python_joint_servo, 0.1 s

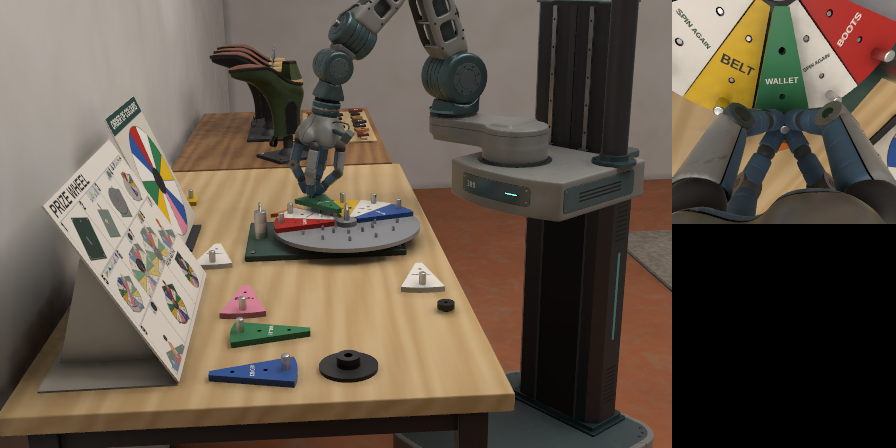R joints 83 -69 12 131 3 26 35, 409 -261 86, 18 -9 -98, 63 -75 18, 6, tips 0 -12 157, 13 0 157, 0 13 158, -12 0 157. Torso joints 587. Base. Camera 1421 1169 552, -57 -76 -30, -79 61 -3
arm.servo_j([1.446, -1.211, 0.207, 2.284, 0.054, 0.455, 0.603])
arm.gripper.move(0.006)
arm.move_thumb(0.000, -0.012, 0.157)
arm.move_index(0.013, 0.000, 0.157)
arm.move_middle(0.000, 0.013, 0.158)
arm.move_ring(-0.012, 0.000, 0.157)
torso.move(0.587)
base.move(0.000, 0.000, 0.000)

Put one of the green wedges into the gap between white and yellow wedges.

arm.servo_j([1.440, -1.204, 0.216, 2.274, 0.054, 0.466, 0.601])
arm.gripper.move(0.000)
arm.move_thumb(0.000, 0.002, 0.150)
arm.move_index(-0.005, 0.000, 0.146)
arm.move_middle(0.000, -0.008, 0.145)
arm.move_ring(0.008, 0.000, 0.146)
